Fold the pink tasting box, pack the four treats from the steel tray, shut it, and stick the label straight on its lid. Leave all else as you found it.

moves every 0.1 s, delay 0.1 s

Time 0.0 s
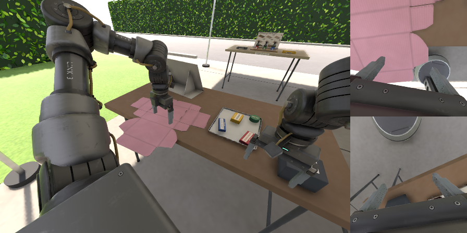C536 R571583302500600500431500573110e578482242 L486591376500600500568500427110e434498352 E547537

hold
R500499500 L500499500
R500496500e500496500 L500496500e500496500
R500492500e500492500 L500492500e500492500
R500488499e500488500 L500488499e500488500
R500485499e500485500 L500485499e500485500
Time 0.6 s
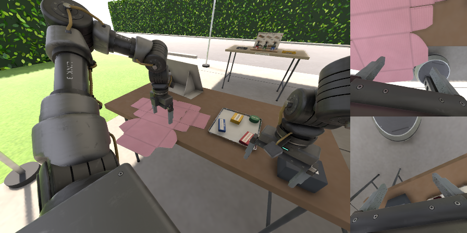C536 R571583302500600500431500573110e578481242 L486591376500600500568500427110e433498352 E547537

R500481500e500481500 L500481500e500481500
R500478500e500478500 L500477500e500478500
R500474500e500476499 L500474500e500476499
R500473499e499476498 L500473499e500476498
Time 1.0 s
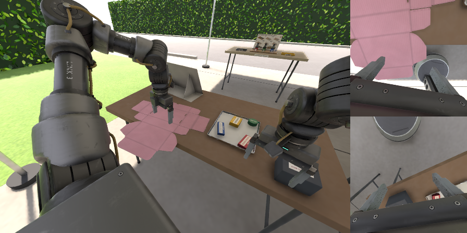C536 R571583302500600500431500573110e578480242 L486590376500600500568500427110e433496351 E547537

R500475499e499477499 L500476499e500477499
R500477499e500478500 L500477500e500478500
R500479500e500478500 L500478500e500478500
R500479500e500479500 L500478500e500478500
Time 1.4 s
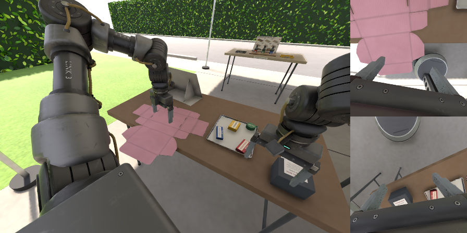C536 R571582302500600500431500573110e577481242 L486589376500600500568500427110e433497351 E547537

R500480500e500479501 L500480500e500479500
R500478500e501478500 L500478500e500479500
R500477500e500478500 L500477500e500478500
R500478500e500478500 L500478499e500478500
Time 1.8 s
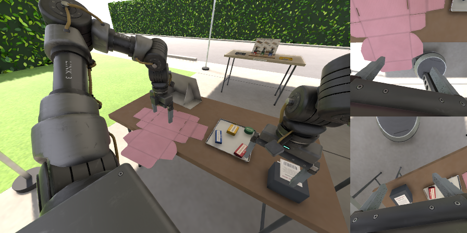C536 R571582302500600500431500573110e577481242 L486589376500600500568500427110e433497351 E547537

R500478499e500478500 L500478499e500478500
R500478499e500478500 L500478500e500478500
R500478500e500478500 L500478500e500478500
R500478500e500478500 L500478500e500478500
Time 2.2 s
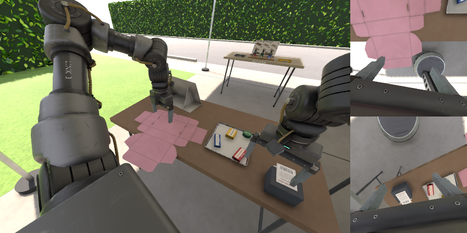C536 R571582302500600500431500573110e577481241 L486589376500600500568500427110e433497351 E547537

R501478500e500478500 L500478500e500478500
R501479500e500479500 L500479500e500479500
R500479500e500479500 L500479499e500479500
R500480499e500479500 L501479499e500479500
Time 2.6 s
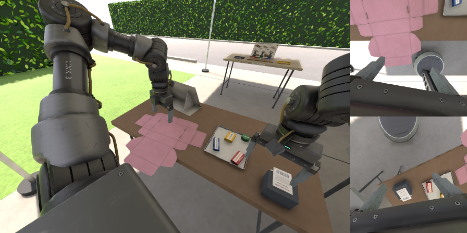C536 R571582302500600500431500573110e577480242 L486589376500600500568500427110e433496351 E547537

R500478499e500478500 L500478500e500478500
R500478500e500478500 L500479500e500478501
R500478500e500478500 L500478500e500478500
R500478500e500479500 L500478499e500478500
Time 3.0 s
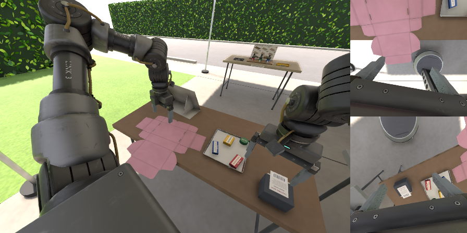C536 R571582302500600500431500573110e577480242 L486590376500600500568500427110e433496351 E547537

R500479500e501479500 L500478500e500479500
R500479499e501479500 L500479500e500479501
R500478499e500478500 L500478500e500478500
R500478500e500478500 L500478499e500478500
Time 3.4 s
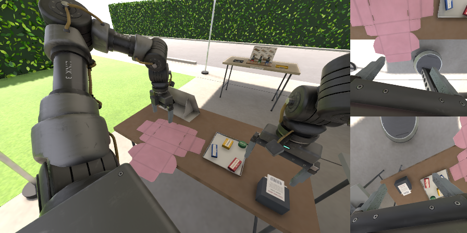C536 R571582302500600500431500573110e578480242 L486589376500600500568500427110e433496351 E547537

R500479500e500478500 L500478499e500478500
R500478500e500478500 L500478500e500478500
R500477500e500478500 L500478500e500478500
R500478500e500478500 L500478500e500478500
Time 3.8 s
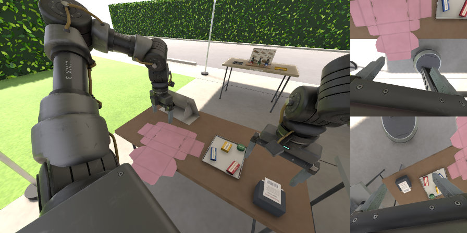C536 R571582302500600500431500573110e578481242 L486589376500600500568500427110e433497351 E547537

R500479499e500478500 L500478499e500478500
R500481499e500479501 L501480500e500480501
R500483499e501480502 L501483500e501481502
R500488500e501485502 L500488500e501485502
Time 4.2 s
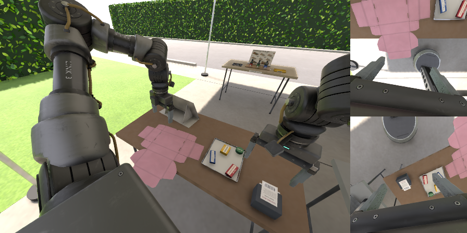C536 R571582302500600500431500573110e578481242 L486590376500600500568500427110e433497351 E547537

R501492500e501490501 L500492500e500490501
R501496500 L500496500
hold
hold
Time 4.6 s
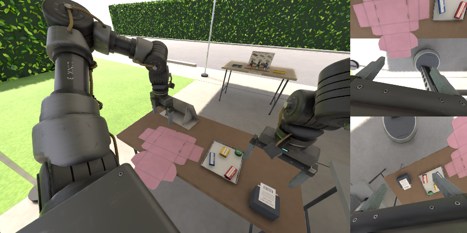C536 R571584301500600500431500573110e578482242 L486591376500600500568500427110e434498352 E547537

hold
L500499499 E496501
R500499500 E479507
E449516
E413526
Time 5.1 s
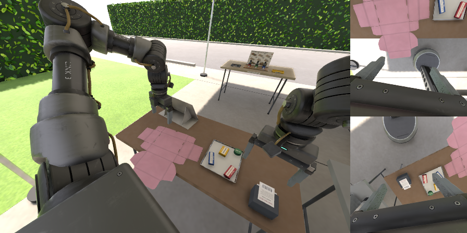C537 R568583304500600500429500570110e577481246 L480591376500600500571500430110e429498349 E545537

E383535
E364541
E358543
E367541
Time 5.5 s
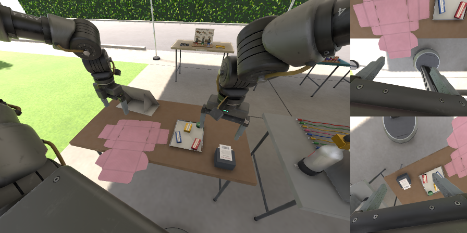C544 R533581326500600500407500537110e564479275 L425588358500600500593500463110e387495314 E522544

E391533
E426523
hold
hold
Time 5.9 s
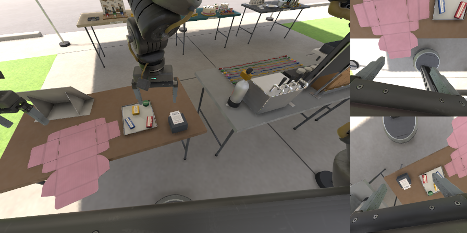C553 R481577331500600500401500486110e533475303 L371585306500600500599500514110e360492248 E492553

hold
hold
hold
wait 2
B500500502
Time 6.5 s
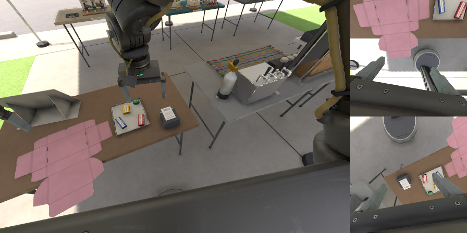C553 R477577331500600500402500483110e530475304 L368585301500600500599500517110e360492244 E490554

B500500506
B501500513
B501500520
B502500526
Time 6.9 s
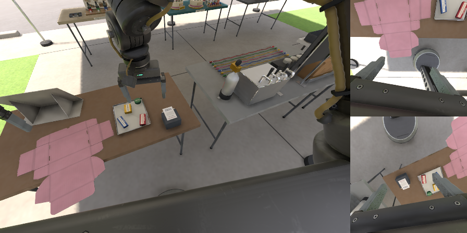C553 R477577331500600500402500483110e531475304 L368585301500600500599500517110e360492245 E490554

R498500499 L499500499 B502500532
B502500538
L500500499 B502500545
B503500551
